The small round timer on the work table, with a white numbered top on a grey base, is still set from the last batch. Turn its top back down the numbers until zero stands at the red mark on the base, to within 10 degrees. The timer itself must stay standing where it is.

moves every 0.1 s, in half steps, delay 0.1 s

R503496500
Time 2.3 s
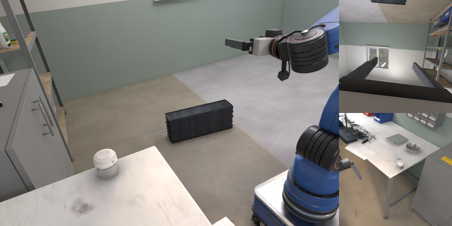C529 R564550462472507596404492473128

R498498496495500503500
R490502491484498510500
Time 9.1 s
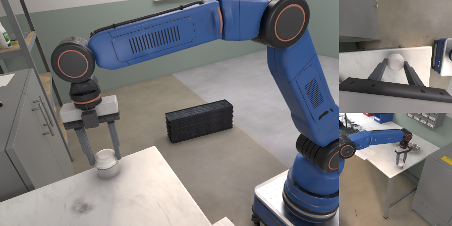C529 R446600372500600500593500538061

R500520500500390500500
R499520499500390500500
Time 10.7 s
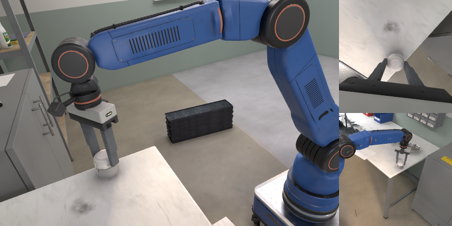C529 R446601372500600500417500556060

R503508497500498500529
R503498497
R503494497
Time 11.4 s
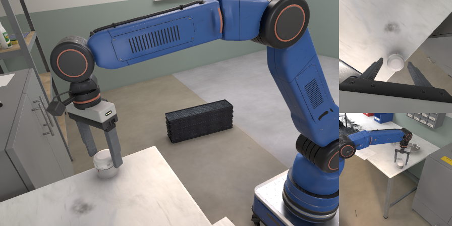C529 R446597372500600500417500555089

R509416502496500520500
R516422503493500529500
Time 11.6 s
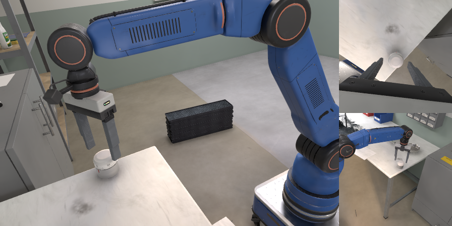C529 R446589372496600499417497555089

R521438503491500535500
R532446507491500537500
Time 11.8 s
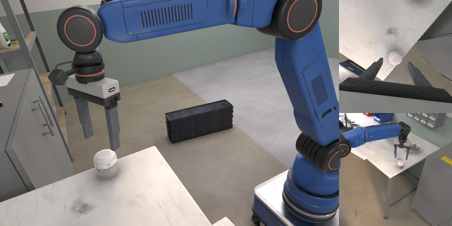C529 R448583372485599496418490556089

R540450509492500536500
R543462509493500529500
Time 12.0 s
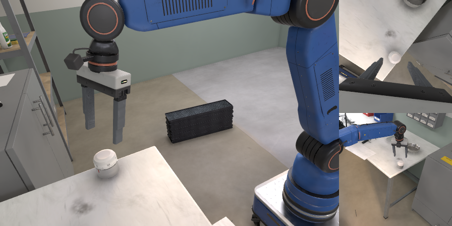C529 R451578373472596493420481556089

R539474508494500519500
R524484506498500509500
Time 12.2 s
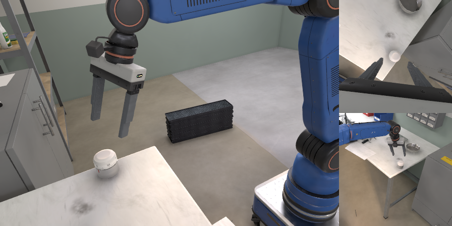C529 R455575374463593490422475557089

hold
hold
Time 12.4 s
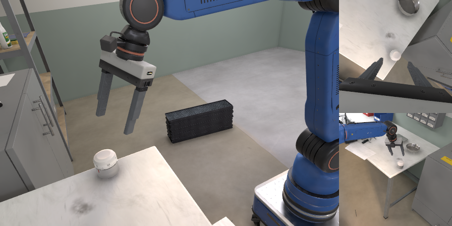C529 R457573375461592490422474557089

hold
hold
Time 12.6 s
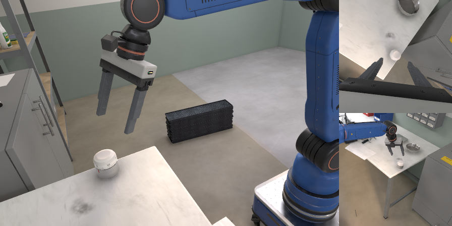C529 R457574375462592490422474557089

hold
R504494498
R504492498
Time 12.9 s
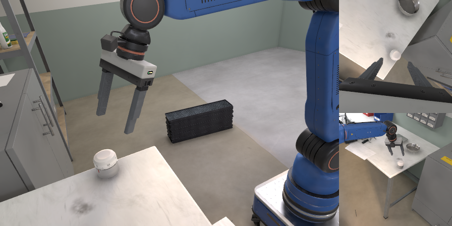C529 R457573375462592490422474557089

R504492498
hold
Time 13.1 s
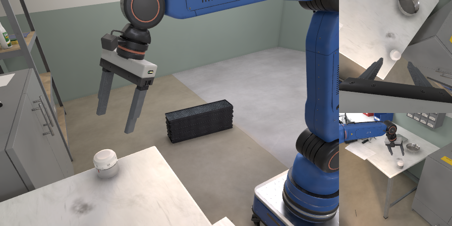C529 R457573375462592490422474557089

hold
hold
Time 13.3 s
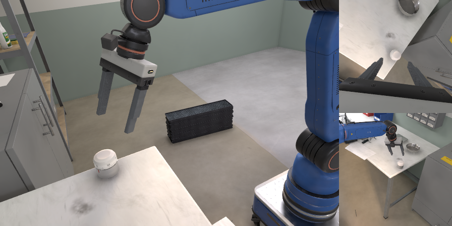C529 R457573375462592490422474557089

hold
hold
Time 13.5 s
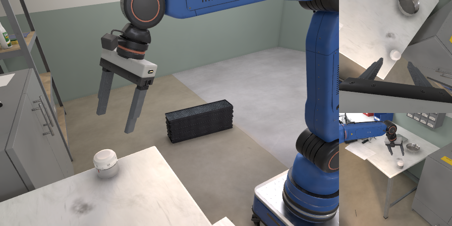C529 R457573375462592490422474557089

hold
hold
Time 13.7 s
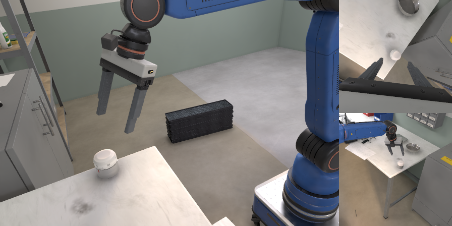C529 R457573375462592490422474557089

hold
hold
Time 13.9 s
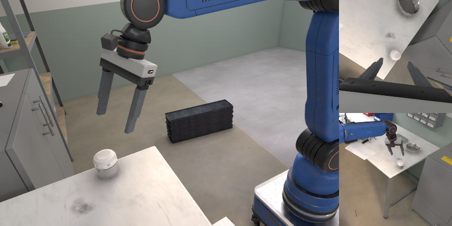C529 R457573375462592490422474557089

done
